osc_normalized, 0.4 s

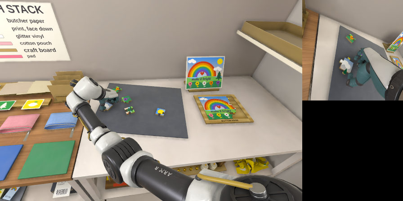R 664 -210 24, 0 0 -100, 48 -88 0, 30, tips 16 16 107, 16 78 107, 7 44 74, -10 40 66, -21 39 59. Base. Head -35 38. Camera 108 -52 579, 58 -45 -68, -58 -81 5

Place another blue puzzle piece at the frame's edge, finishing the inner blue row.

[-0.001, -0.005, -0.025, 0.000, 0.000, 0.000, 0.36, 0.000, 0.000, 0.000, 0.000, 0.000, 0.000, 0.000, 0.000, 0.000, 0.000, 0.000, 0.000, 0.000, 0.000, 0.000, 0.000, 0.000, 0.000, 0.000, 0.000]
